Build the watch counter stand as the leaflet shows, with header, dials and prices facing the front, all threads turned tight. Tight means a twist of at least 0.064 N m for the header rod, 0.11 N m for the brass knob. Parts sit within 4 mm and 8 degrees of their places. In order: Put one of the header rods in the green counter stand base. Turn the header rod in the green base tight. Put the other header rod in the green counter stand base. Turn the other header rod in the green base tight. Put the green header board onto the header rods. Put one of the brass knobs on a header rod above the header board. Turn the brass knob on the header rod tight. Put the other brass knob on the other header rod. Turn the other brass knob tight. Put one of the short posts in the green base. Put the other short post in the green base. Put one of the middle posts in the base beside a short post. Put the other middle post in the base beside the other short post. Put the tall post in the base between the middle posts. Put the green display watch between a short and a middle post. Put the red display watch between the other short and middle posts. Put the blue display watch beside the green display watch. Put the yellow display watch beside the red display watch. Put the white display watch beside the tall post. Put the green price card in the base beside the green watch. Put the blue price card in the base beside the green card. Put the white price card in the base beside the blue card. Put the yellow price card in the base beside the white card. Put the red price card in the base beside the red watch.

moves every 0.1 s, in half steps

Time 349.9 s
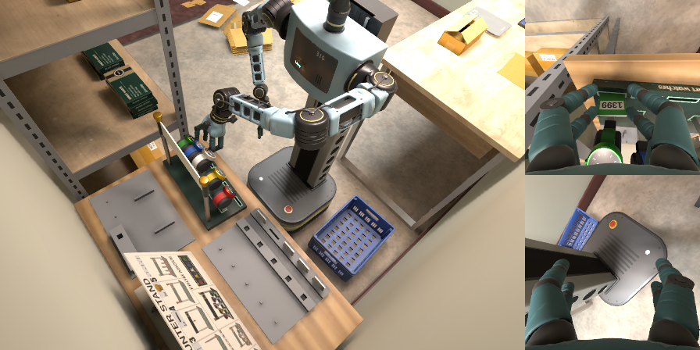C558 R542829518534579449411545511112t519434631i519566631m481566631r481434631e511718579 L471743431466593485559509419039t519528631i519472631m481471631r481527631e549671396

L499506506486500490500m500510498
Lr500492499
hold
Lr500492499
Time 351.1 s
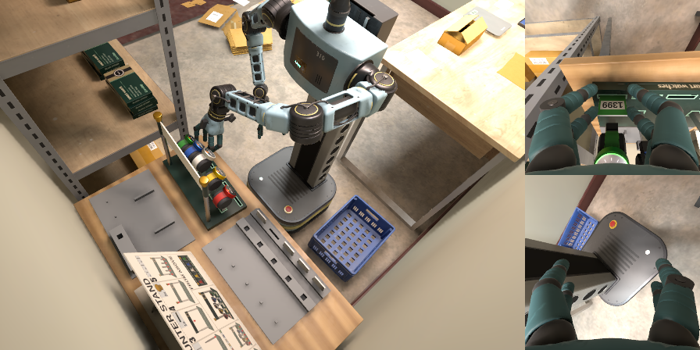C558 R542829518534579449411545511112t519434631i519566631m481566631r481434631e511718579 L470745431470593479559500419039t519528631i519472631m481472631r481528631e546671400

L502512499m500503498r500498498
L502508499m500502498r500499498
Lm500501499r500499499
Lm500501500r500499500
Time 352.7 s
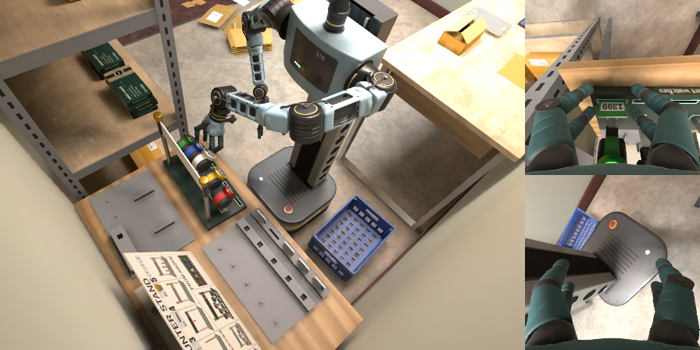C558 R542829518534579449411545511112t519434631i519566631m481566631r481434631e511718579 L471746432470593479559500419050t519532631i519467631m481468631r481532631e546671400

L527480509
L533470500t500501500m500499500r500501500
L551464480
L573462457500498500500
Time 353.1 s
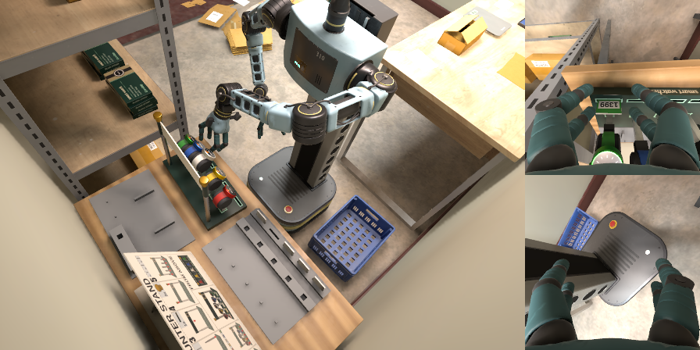C558 R542829518534579449411545511112t519434631i519566631m481566631r481434631e511718579 L476743432470593479559500419050t519533631i519467631m481467631r481533631e549668397

L600464432e578462421
L619464413e603458411
L635466400500496500500
L642466396
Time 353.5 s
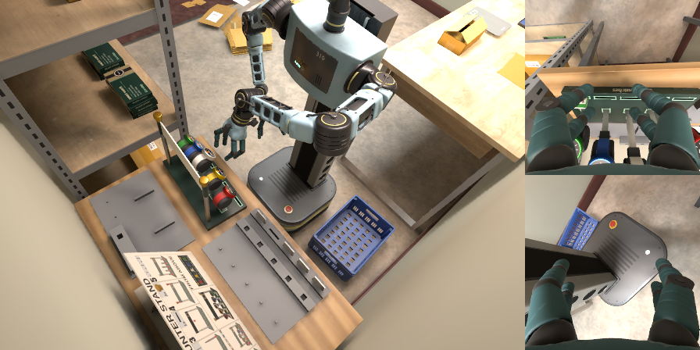C558 R542829518534579449411545511112t519434631i519566631m481566631r481434631e511718579 L493737420469593478559501419050t519533631i519467631m481467631r481533631e564662383

L644468394500496498500
L641470391e672484440
L634478385499496498500
L622486378
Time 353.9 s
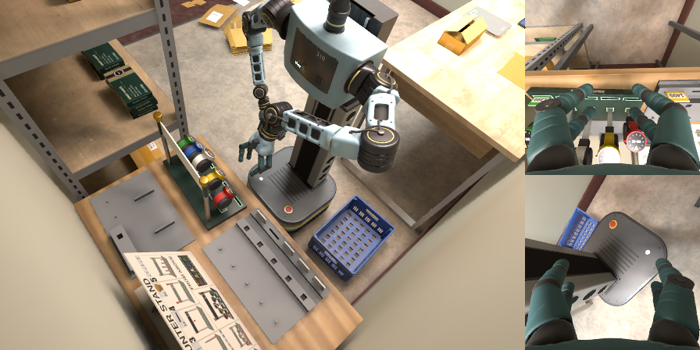C558 R542829518534579449411545511112t519434631i519566631m481566631r481434631e511718579 L514732402470593478560501420050t519533631i519467631m481467631r481533631e591659372

L608498366499496498500
L596508355
L586518346500496498500
L581522341
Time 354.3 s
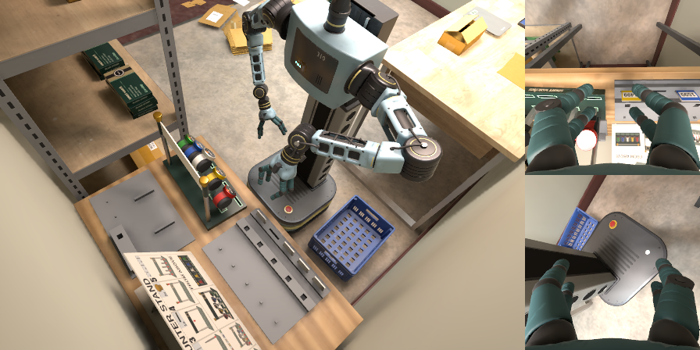C558 R542829518534579449411545511112t519434631i519566631m481566631r481434631e511718579 L530732380470593478562501421050t519533631i519467631m481467631r481533631e618665371

L578526338498496500500
L576526340
L571526351496496499500
L562526369
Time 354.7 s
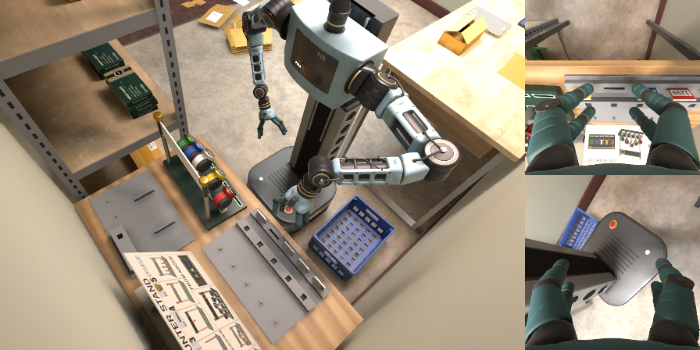C558 R542829518534579449411545511112t519434631i519566631m481566631r481434631e511718579 L541737355470593478563501422050t519533631i519467631m481467631r481533631e632671375

L547526403
L533524434498498500500
L520520464
L508514484
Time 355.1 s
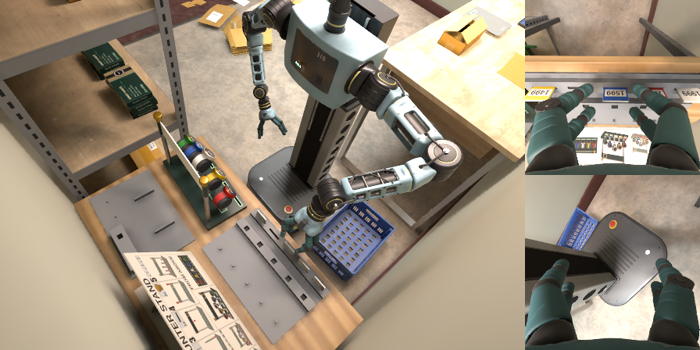C558 R542829518534579449411545511112t519434631i519566631m481566631r481434631e511718579 L547741342471593477563501423050t519533631i519467631m481467631r481533631e635673376

hold
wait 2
L502498500
hold
hold
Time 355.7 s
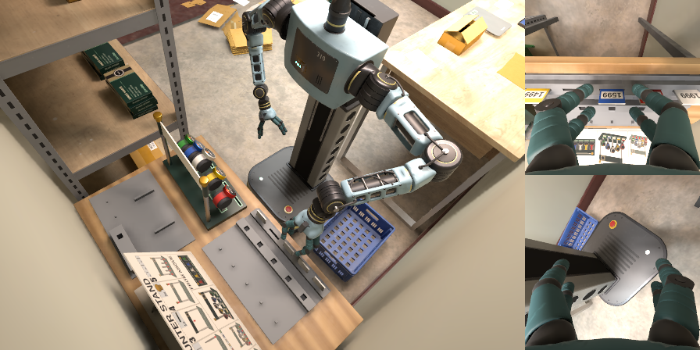C558 R542829518534579449411545511112t519434631i519566631m481566631r481434631e511718579 L548742341471593476564500423050t519533631i519467631m481467631r481533631e635673376

L500502502
L500506502
L500514502
L501522502
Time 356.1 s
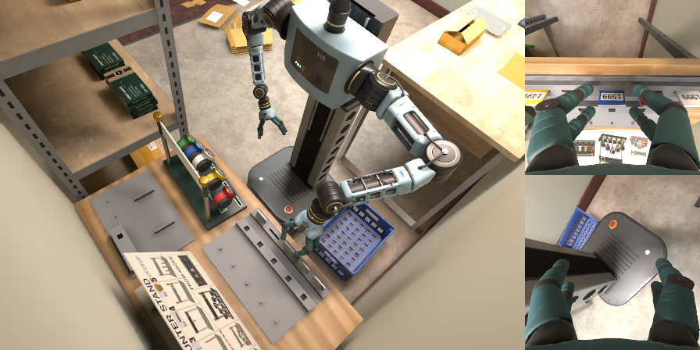C558 R542829518534579449411545511112t519434631i519566631m481566631r481434631e511718579 L548743341471593476564500423050t519533631i519467631m481467631r481533631e635673376

L501524502
L501522502
L500514502
hold
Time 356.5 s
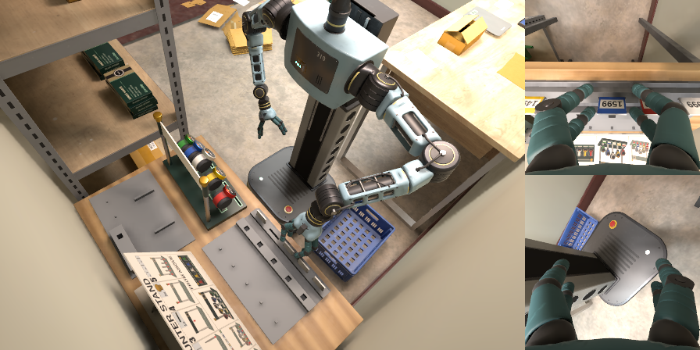C558 R542829518534579449411545511112t519434631i519566631m481566631r481434631e511718579 L548746341471593476564500423050t519533631i519467631m481467631r481533631e634673376

L501502502
hold
L501500502t500495500i500505500m500505500r500495500
hold
Lt500495500
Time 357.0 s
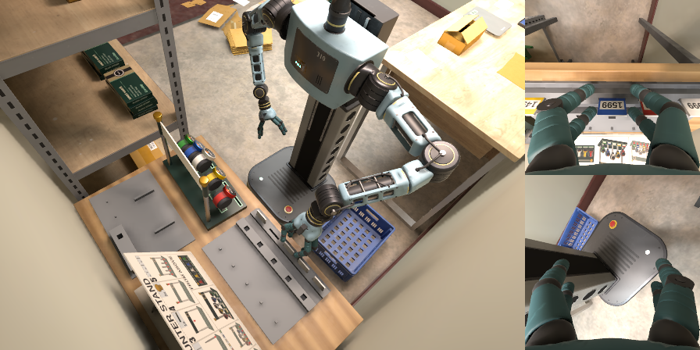C558 R542829518534579449411545511112t519434631i519566631m481566631r481434631e511718579 L548747341471593476564500423044t519530631i519470631m481470631r481530631e634673376

Li500504500m500504500r500496500
Lt500495499i500509498m500510498r500490498
Lt500491497i500515496m500516496r500484496
Lt500501500i500499500m500501500r500499500
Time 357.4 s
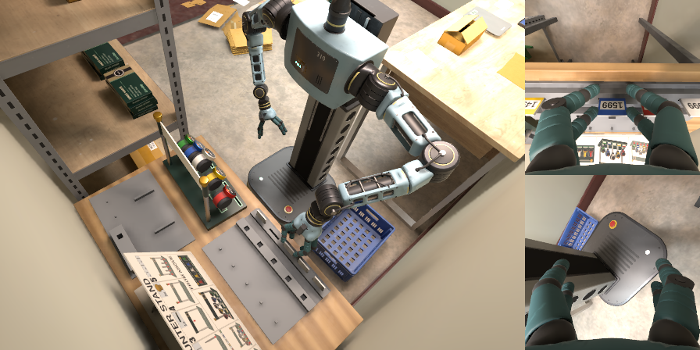C558 R542829518534579449411545511112t519434631i519566631m481566631r481434631e511718579 L548747341471593476564500423029t519524630i519478629m481472631r481528630e634673376

Li500494502r500500501
hold
hold
Lm500502500r500498500
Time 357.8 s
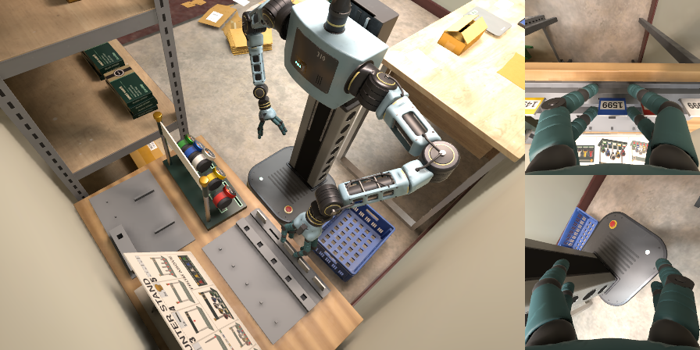C558 R542829518534579449411545511112t519434631i519566631m481566631r481434631e511718579 L548747342471593476564500423038t519527631i519473631m481471631r481529631e634673376

Lr500497500
hold
Lm500503500
L500500502r500497499
L499500504
Lm500504500r500496499
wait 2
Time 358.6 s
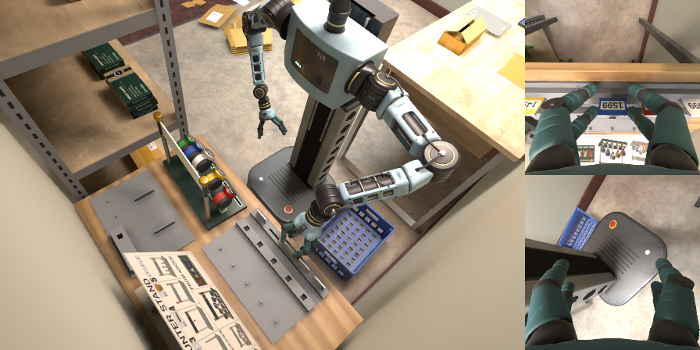C558 R542829518534579449411545511112t519434631i519566631m481566631r481434631e511718579 L548747342471593476564500423038t519527631i519473631m481472632r481529631e634673376

L500488502
L500474502r500495499
L497450505m500504499
L490430514
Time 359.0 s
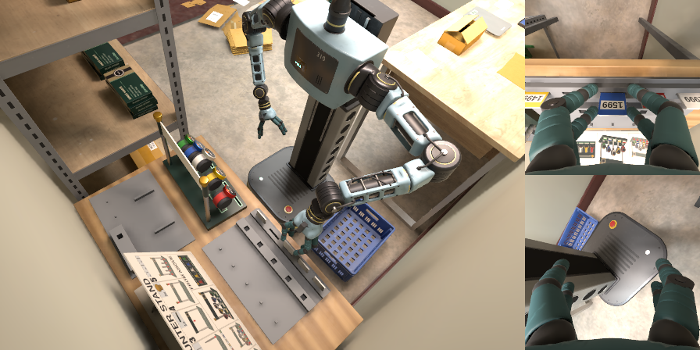C558 R542829517534579449411545511112t519434631i519566631m481566631r481434631e511718579 L547742342471593476564500423038t519527631i519473631m481472632r481528631e634673376

L473424532
L453432554m500505499r500495499
L428450581e450472479
L409468605500502500500e424464473
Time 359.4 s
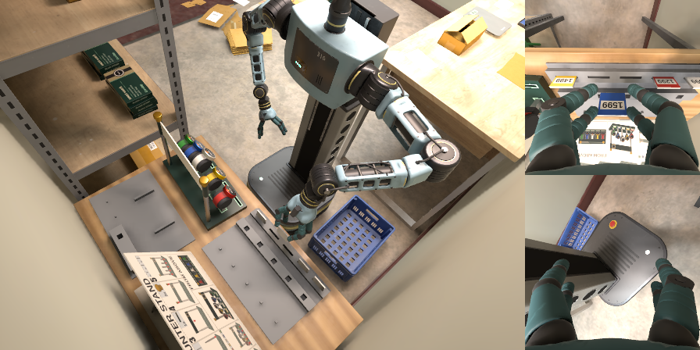C558 R542829518534579449411545511112t519434631i519566631m481566631r481434631e511718579 L541733349471593476564500423039t519527631i519473631m481472631r481528631e632671375

L395480620500504500500r500494499
L391486627
L389492629500504500500m500505498
L389496631m500506498
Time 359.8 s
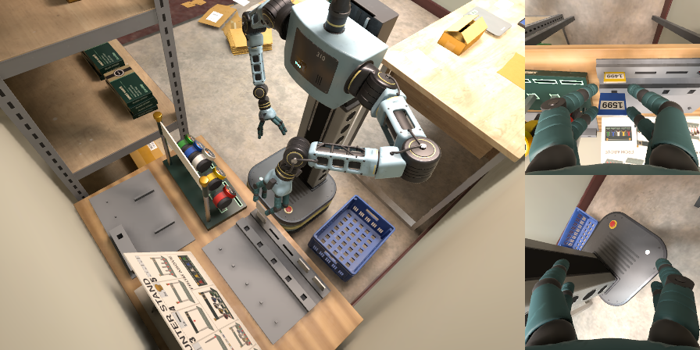C558 R542829518534579449411545511112t519434631i519566631m481566631r481434631e511718579 L522730370471593476562499422039t519527631i519473631m481472631r481528631e614665370

L387504630502504500500e352476500
L388512633502504500500e344480514
L389518631501504502500e345488527
L389524631501504502500m500506499r500493499e345500541
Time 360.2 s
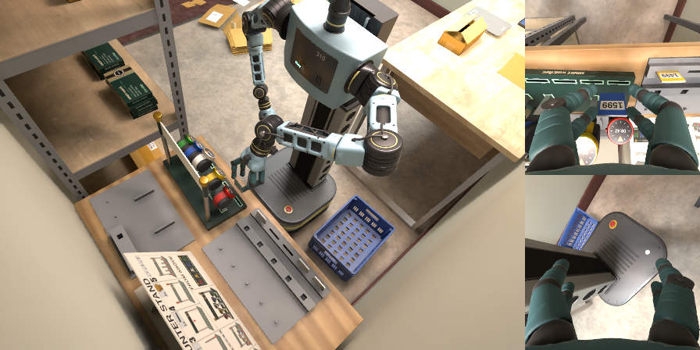C558 R542829518534579449411545511112t519434631i519566631m481566631r481434631e511718579 L506732388471593477561499421039t519527631i519473631m481472631r481528631e590661372

L389528631501504502500e350512553
L391530629501504502500e355520566
L400530619501504502500e373524571
L412530604501504502500e394526570
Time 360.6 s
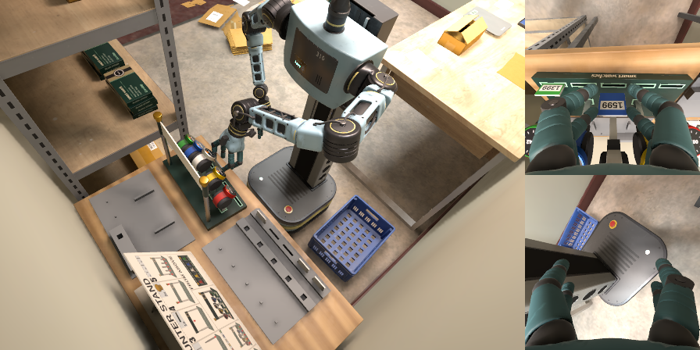C558 R542829518534579449411545511112t519434631i519566631m481566631r481434631e511718579 L487737411471593477560499420039t519527631i519473631m481472631r481528631e566663381

L435528576m500507499
L456526551
L477520527r500493499
L491514512
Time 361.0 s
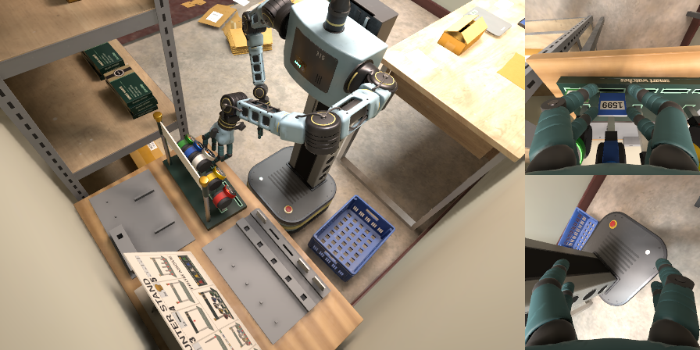C558 R542829518534579449411545511112t519434631i519566631m481566631r481434631e511717579 L479741419470593478559500419039t519527631i519473631m481472631r481528631e556667389

L499508504
hold
hold
Lr500492499
Lm500508500
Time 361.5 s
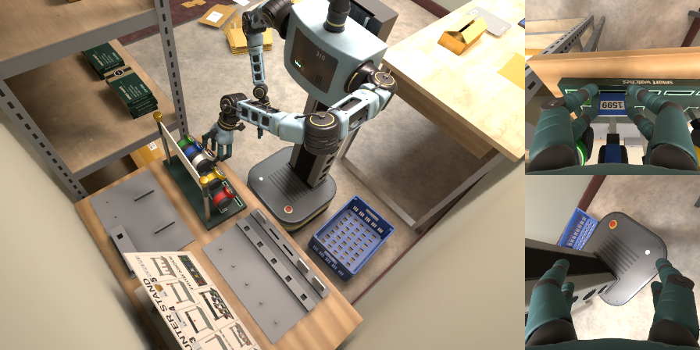C558 R542829518534579449411545511112t519434631i519566631m481566631r481434631e511717579 L479742420470593478559500419039t519527631i519473631m481472631r481528631e555667390

hold
Lm500508499
Lr500492498
L503498497
Lm500508498
hold
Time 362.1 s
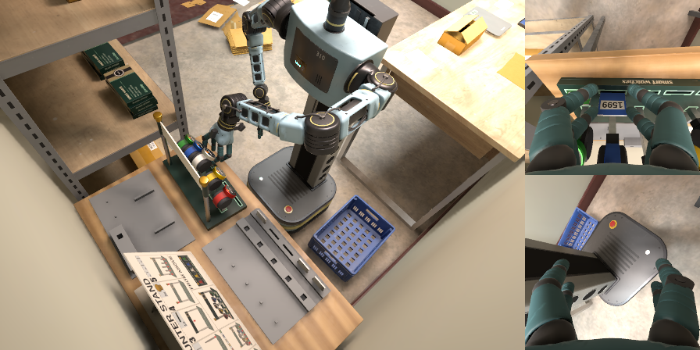C558 R542829518534579449411545511112t519434631i519566631m481566631r481434631e511717579 L479742419470593478559500419039t519527631i519473631m481472632r481528631e556667389

L504498499
Lm500509498
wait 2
L502500499501500502500r500492498
L502500499505500503500m500509497
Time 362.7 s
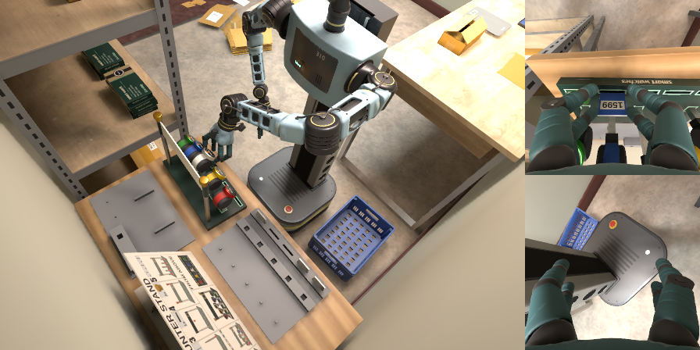C558 R542829518534579449411545511112t519434631i519566631m481566631r481434631e511717579 L479742419470593478559500419039t519527631i519473631m481472632r481528631e556667389

L505500497510500509500
L505500495514500512500
L507504496514500512500
L507506496510500509500r500491498
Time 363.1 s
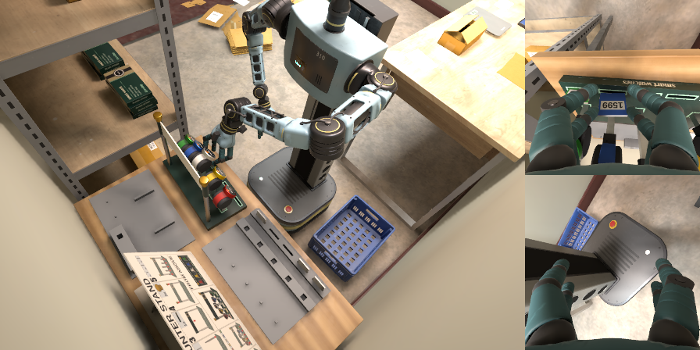C558 R542829518534579449411545511112t519434631i519566631m481566631r481434631e511717579 L480742419464592485559509420039t519527631i519473631m481473631r481528631e559668386

L505508497
L504506499
L502506500495500497500
L500508502488500491500
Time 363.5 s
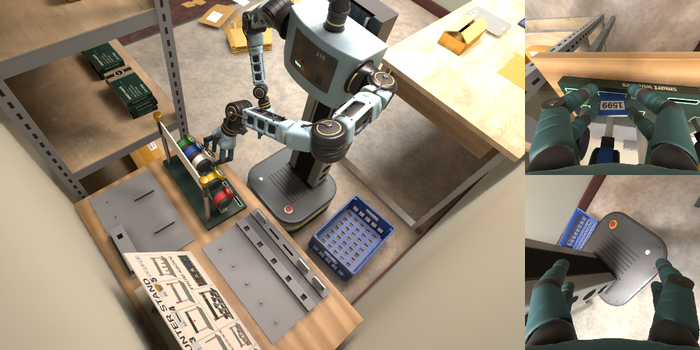C558 R542829518534579449411545511112t519434631i519566631m481566631r481434631e511717579 L480743419464592486559511420039t519527631i519473631m481472631r481528631e560669385

L499508504484500490500m500509499r500490498
L499506506486500490500
hold
hold
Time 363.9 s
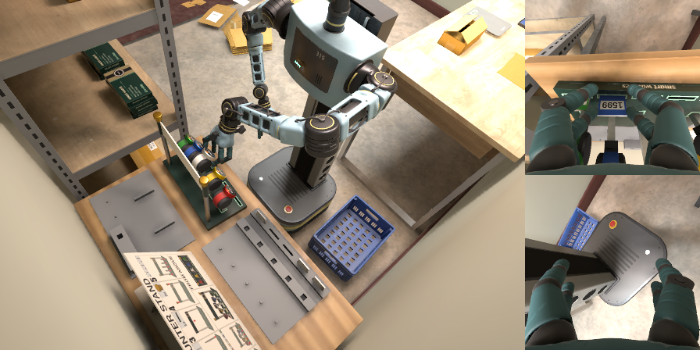C558 R542829518534579449411545511112t519434631i519566631m481566631r481434631e511717579 L479745419469593479559501419039t519527631i519473631m481472631r481528631e556669389

hold
hold
L502504500
L502510500t500506500i500494500m500504498r500496498
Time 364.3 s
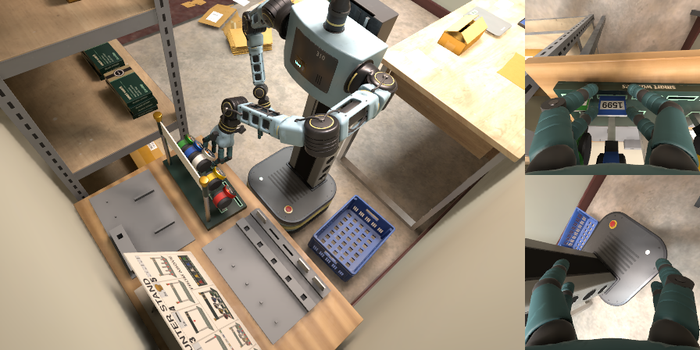C558 R542829518534579449411545511112t519434631i519566631m481566631r481434631e511717579 L479745419469593478559501419039t519528631i519473631m481472631r481528631e556669389

L502512500m500503498r500497498
L502510499m500502499r500498499
L502506499m500502499r500499499
Lm500501500r500499500
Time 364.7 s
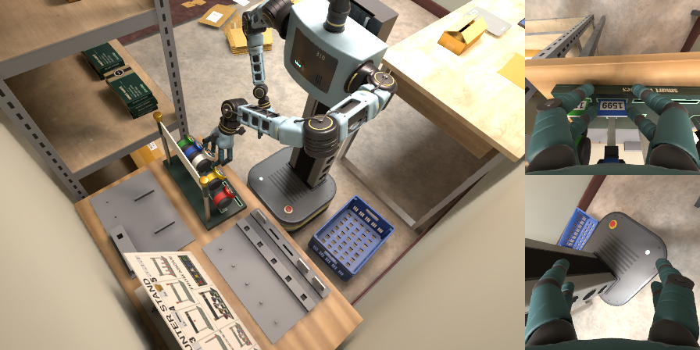C558 R542829518534579449411545511112t519434631i519566631m481566631r481434631e511717579 L479747419469593478559501419050t519533631i519467631m481471630r481529630e555670389

Lm500501500r500500499
Lm500499500r500501500
Lr500501500
Lm500498501r500502501
Lr500503501
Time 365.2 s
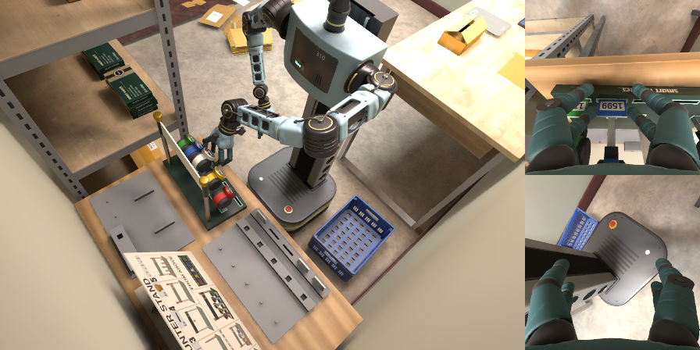C558 R542829518534579449411545511112t519434631i519566631m481566631r481434631e511717579 L479747419469593478559501419050t519533631i519467631m481470631r481530630e555670389

Lm500497501
hold
Lm500497500
L506500501m500496500r500501500
L509498504
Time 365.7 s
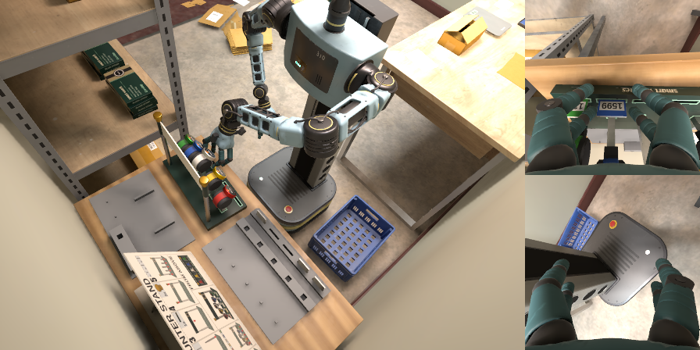C558 R542829518534579449411545511112t519434631i519566631m481566631r481434631e511717579 L480747419469592478559501419050t519533631i519467631m481469631r481532631e556670389

L516496508
L522492512e502486499
L525484508m500501500
L529474499i500499500m500501500r500501500
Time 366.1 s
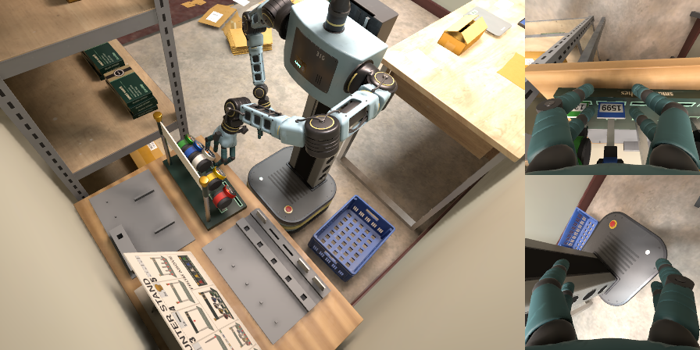C558 R542829518534579449411545511112t519434631i519566631m481566631r481434631e511718579 L482746421469592478559501419050t519533631i519467631m481466631r481533631e556669388

L539472477
L556474450
L576480418
L593486392500498500500
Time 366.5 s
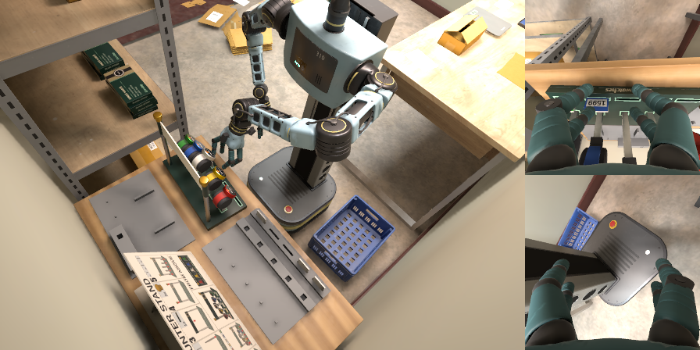C558 R542829518534579449411545511112t519434631i519566631m481566631r481434631e511718579 L489742415468592478559501419051t519533631i519467631m481467631r481533631e564666382

L606492374e632484434
L612496365499496498500
L615496364
L615496364
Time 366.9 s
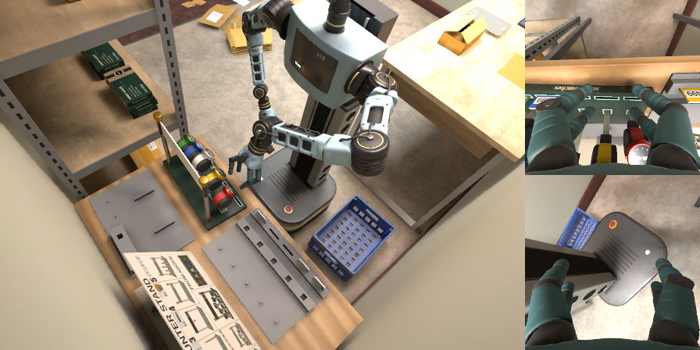C558 R542829518534579449411545511112t519434631i519566631m481566631r481434631e511718579 L504741397468592478560501420051t519533631i519467631m481467631r481533631e587664372

L617496363500496498500
L618496361e660514497
L618496361e650518511
L615496362499496498500
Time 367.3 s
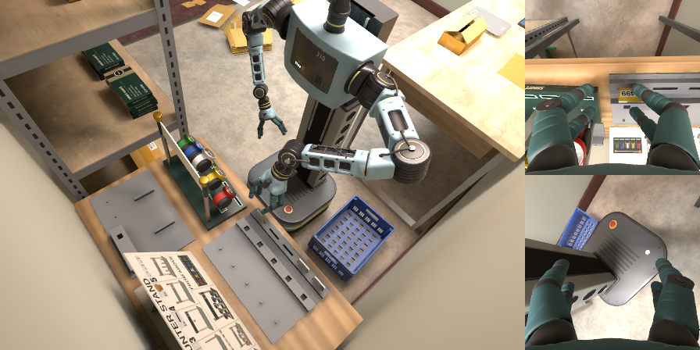C558 R542829518534579449411545511112t519434631i519566631m481566631r481434631e511718579 L524740372469593478561501421051t519533631i519467631m481467631r481533631e613666370

L615496362
L615496362
L615496362
L616496360498496500500
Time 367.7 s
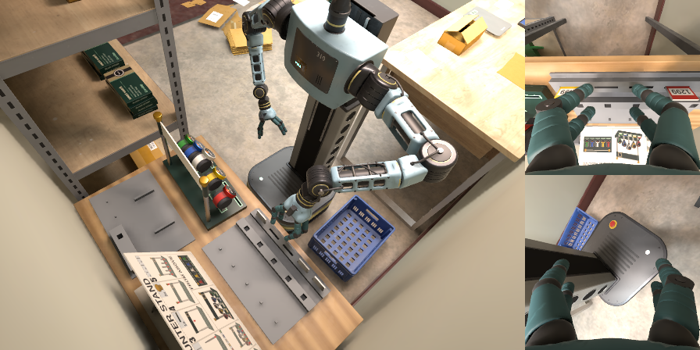C558 R542829518534579449411545511112t519434631i519566631m481566631r481434631e511718579 L542739350470593478562501421051t519533631i519467631m481467631r481533631e632671375

L616496360
L615496362
L609500373499496498500
L596502388
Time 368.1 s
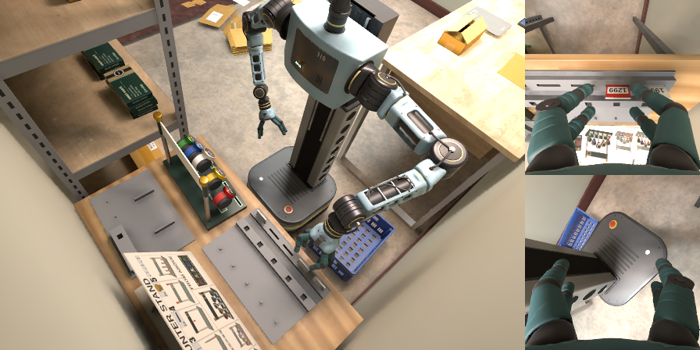C558 R542829518534579449411545511112t519434631i519566631m481566631r481434631e511718579 L557739330470593477563501422051t519533631i519467631m481467631r481533631e640674379

L574508413
L550510440
L529512466
L514510485
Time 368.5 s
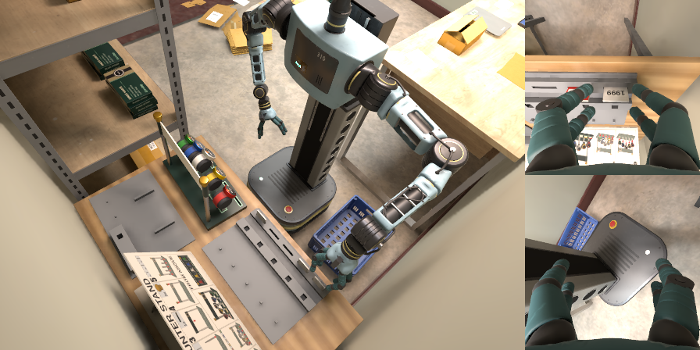C558 R542829517534579449411545511112t519434631i519566631m481566631r481434631e511718579 L569741316471593477564501423051t519533631i519467631m481467631r481533631e640674379

L505506495
hold
hold
hold
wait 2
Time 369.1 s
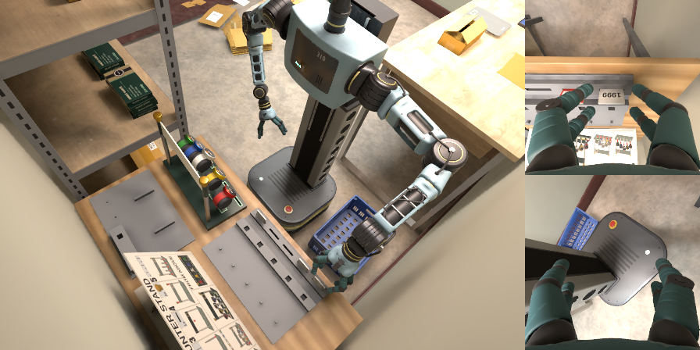C558 R542829518534579449411545511112t519434631i519566631m481566631r481434631e511718579 L570742315471593476564500423051t519533631i519467631m481467631r481533631e640674379

L499498504
L497498505
hold
hold
hold
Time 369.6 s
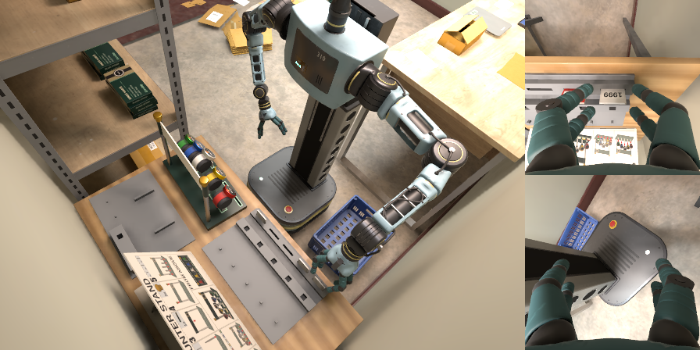C558 R542829518534579449411545511112t519434631i519566631m481566631r481434631e511718579 L569741316471593476564500423051t519533631i519467631m481467631r481533631e640674379

hold
L500504502
L501508502
L501518502
L501524502
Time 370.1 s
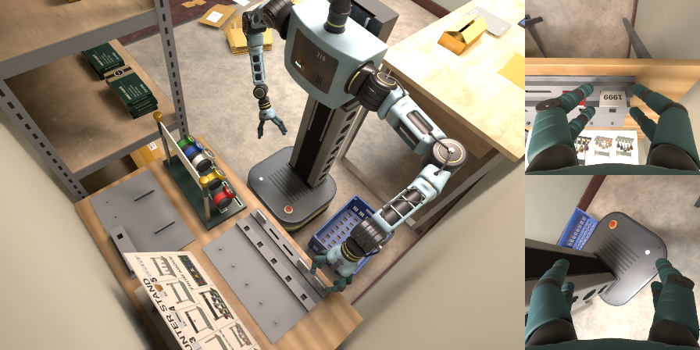C558 R542829518534579449411545511112t519434631i519566631m481566631r481434631e511718579 L569743316471593476564500423051t519533631i519467631m481467631r481533631e640674379

L501524502
L500518500
L500512500
hold
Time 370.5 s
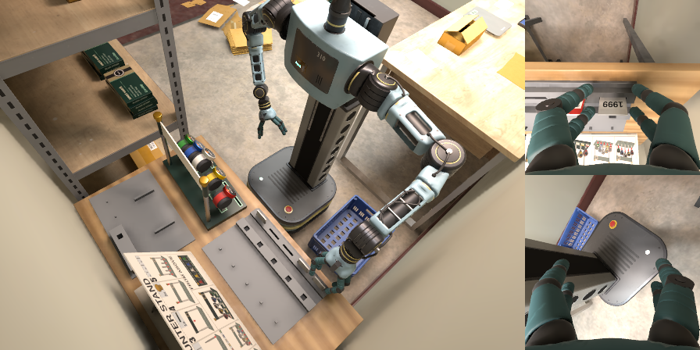C558 R542829518534579449411545511112t519434631i519566631m481566631r481434631e511718579 L569747315471593476564500423051t519533631i519467631m481467631r481533631e639675379

hold
hold
Lt500495500i500505500m500505500r500495500
hold
Lt500495500i500505500m500505500r500495500
